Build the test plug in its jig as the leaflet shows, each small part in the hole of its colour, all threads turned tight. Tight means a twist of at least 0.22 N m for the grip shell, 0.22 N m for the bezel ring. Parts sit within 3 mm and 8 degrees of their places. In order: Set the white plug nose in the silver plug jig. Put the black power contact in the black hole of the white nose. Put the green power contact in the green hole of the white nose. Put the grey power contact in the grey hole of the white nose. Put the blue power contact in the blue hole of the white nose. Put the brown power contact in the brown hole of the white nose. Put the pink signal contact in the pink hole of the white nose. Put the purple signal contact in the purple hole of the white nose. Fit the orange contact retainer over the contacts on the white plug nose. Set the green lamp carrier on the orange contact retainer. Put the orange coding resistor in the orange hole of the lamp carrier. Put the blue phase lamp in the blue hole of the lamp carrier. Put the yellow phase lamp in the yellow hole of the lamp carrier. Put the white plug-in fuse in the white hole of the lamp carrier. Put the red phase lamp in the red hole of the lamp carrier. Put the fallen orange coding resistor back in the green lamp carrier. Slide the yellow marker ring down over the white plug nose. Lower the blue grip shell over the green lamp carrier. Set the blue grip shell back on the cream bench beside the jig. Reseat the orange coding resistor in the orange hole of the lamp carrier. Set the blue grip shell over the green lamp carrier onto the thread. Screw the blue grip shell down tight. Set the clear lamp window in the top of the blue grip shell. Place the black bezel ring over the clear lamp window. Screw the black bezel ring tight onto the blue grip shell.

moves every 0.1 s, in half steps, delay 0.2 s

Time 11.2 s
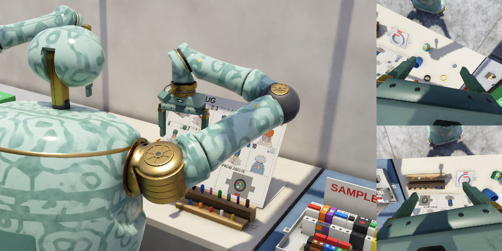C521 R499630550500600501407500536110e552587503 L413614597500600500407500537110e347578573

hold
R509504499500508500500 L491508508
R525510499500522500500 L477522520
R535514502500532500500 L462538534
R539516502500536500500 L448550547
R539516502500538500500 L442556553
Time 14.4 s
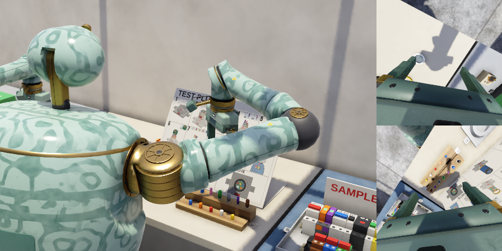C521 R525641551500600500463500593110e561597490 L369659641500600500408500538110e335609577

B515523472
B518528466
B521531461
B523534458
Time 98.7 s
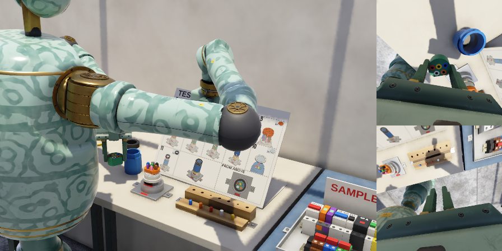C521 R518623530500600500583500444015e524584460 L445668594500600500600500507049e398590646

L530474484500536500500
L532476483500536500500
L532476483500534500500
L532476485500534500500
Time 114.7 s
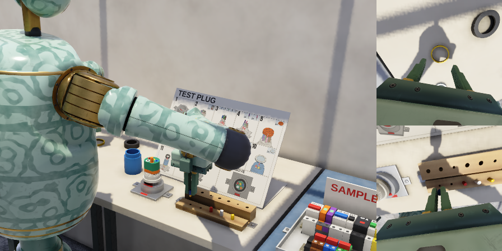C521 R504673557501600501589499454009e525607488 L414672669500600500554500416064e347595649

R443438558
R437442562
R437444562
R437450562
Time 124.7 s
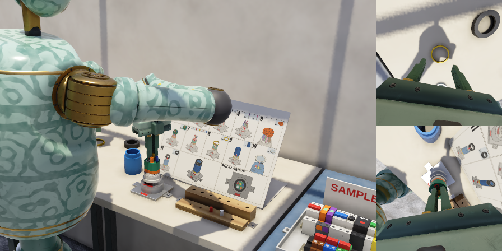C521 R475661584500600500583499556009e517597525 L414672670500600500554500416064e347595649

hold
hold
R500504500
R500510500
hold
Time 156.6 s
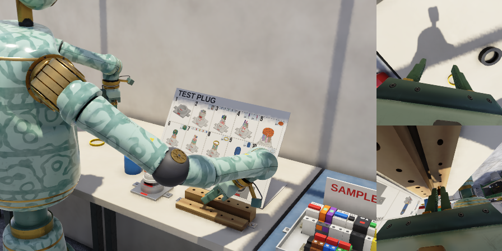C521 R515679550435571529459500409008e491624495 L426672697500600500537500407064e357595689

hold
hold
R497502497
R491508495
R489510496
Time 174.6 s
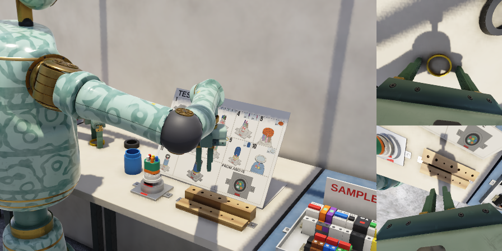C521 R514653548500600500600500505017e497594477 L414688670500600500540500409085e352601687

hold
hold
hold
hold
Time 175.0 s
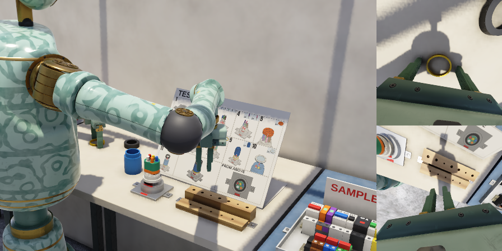C521 R514653548500600500600500505017e497594477 L415688670500600499540499409085e351601687

hold
hold
hold
L498498499502500501493
hold
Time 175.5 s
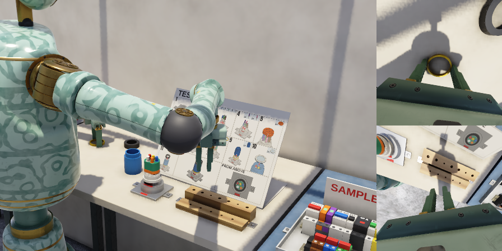C521 R514653548500600500600500505017e497594477 L415688670500600499540499409057e351601687

hold
hold
L500490500
L503478497
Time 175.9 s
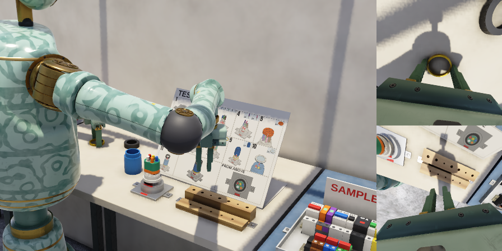C521 R514653548500600500600500505017e497594477 L414688670500600500540500409057e351601687

L515458479
L528442456498500499500
L543448434e548494506
L554460420500500500500e574502504
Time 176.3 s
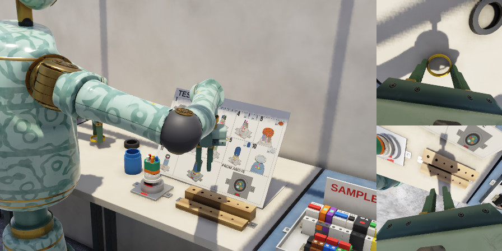C521 R514653548500600500600500505017e497594477 L418679665500600500540500409057e353599688

R500500500 L557466415
L556468413
L557468411
L556468413
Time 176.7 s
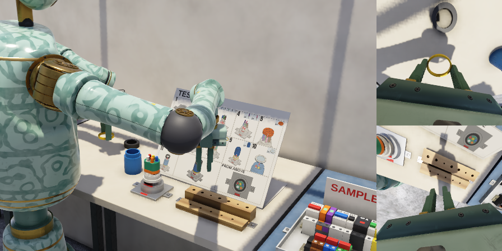C521 R514653548500600500600500505017e497594477 L430671647500600500540500408057e372600688

L555468415
L557466415499500498500
L555466415
L555468415
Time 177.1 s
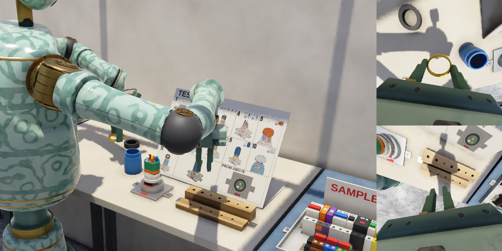C521 R514653548500600500600500505017e497594477 L442664628500600500540500408057e394599682

L556468413
L555466415
L555466415
L555466415498498499500
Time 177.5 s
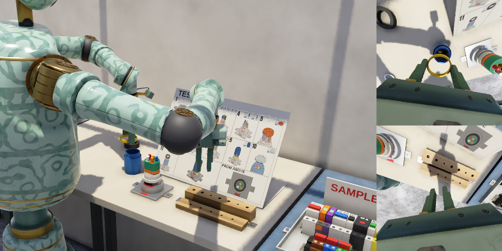C521 R514653548500600500600500505017e497594477 L455657609500600500540500408057e415594669

L555466415
L555468416
L551472423
L544482432
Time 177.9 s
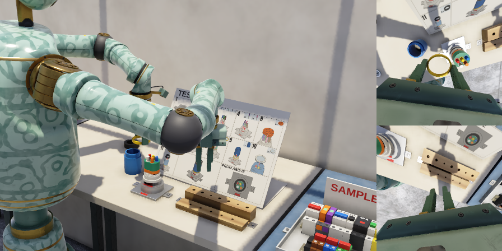C521 R514653548500600500600500505017e497594477 L467650590499600500541500409057e429589652

L531504453
L515526477
L506534494
L500530500
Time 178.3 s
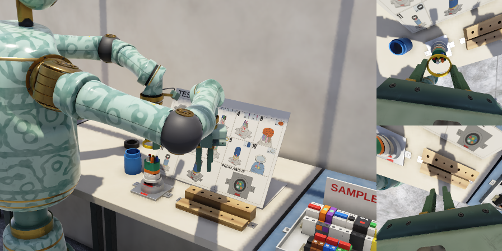C521 R514653548500600500600500505017e497594477 L474650579500600500541500409057e435590640

L499518502
hold
hold
hold
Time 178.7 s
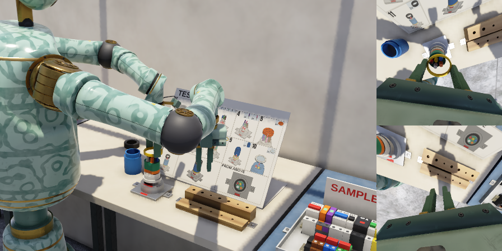C521 R514653548500600500600500505017e497594477 L475655579500600500541500409057e435593640

hold
hold
hold
L498498501
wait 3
L498504501
L494510505
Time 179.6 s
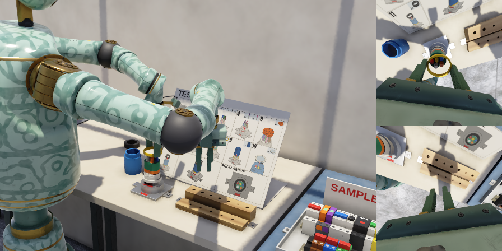C521 R514653548500600500600500505017e497594477 L474655579500600500541500409057e435593640

L494512505
L494512505
L495518503
L498522499
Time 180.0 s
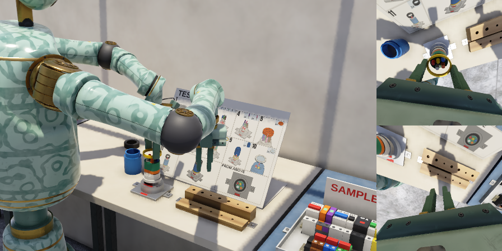C521 R514653548500600500600500505017e497594477 L474657580500600500541500409057e434594641

L498512499
hold
hold
L500500500
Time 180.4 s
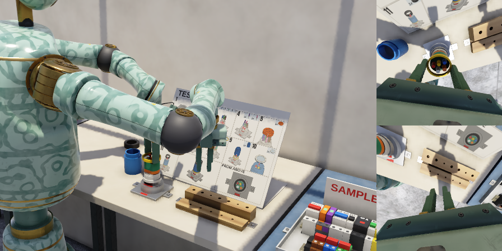C521 R514653548500600500600500505017e497594477 L473660580500600500541500409057e434596641

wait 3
L501500498
L501504498
L501516498
L500528500498500499500
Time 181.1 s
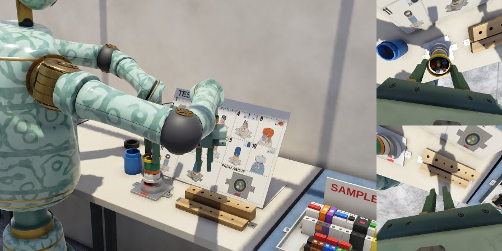C521 R514653548500600500600500505017e497594477 L474661580500600500541500409057e434597641

L500530500
L498526499
L498514499
hold
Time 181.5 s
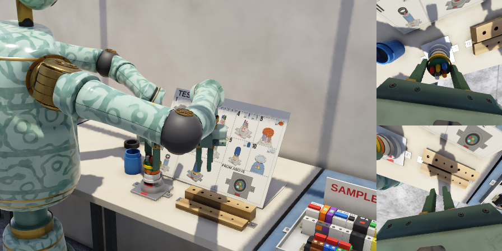C521 R514653548500600500600500505017e497594477 L474667580500600499541499409057e433601640

hold
L500500500
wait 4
L498500501
L497502503
L499504502
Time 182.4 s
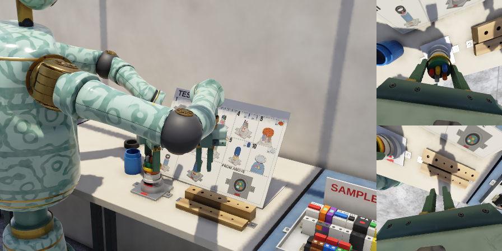C521 R514653548500600500600500505017e497594477 L474667580500600499541499409057e433602640

L500506500
L498508499501500504500
L499508498500500506500
L499508498498500506500
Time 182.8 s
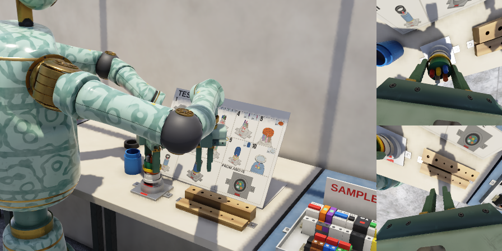C521 R514653548500600500600500505017e497594477 L474669580500600499541499409057e432603640

L500506500496500505500
L500504500
L498504499
L498504499
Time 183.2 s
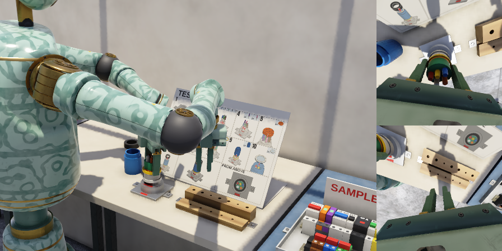C521 R514653548500600500600500505017e497594477 L474670580495600497541499409057e432604639

L498504499
L498502499503500497500
L500500500504500493500
L500498500502500494500
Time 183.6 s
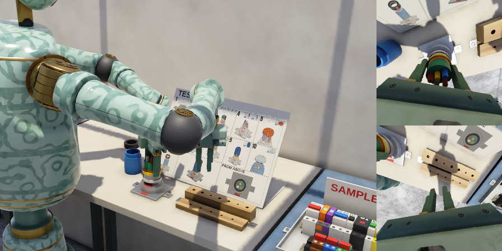C521 R514653548500600500600500505017e497594477 L474672580496600498541500409057e432604639

hold
hold
hold
L498500499
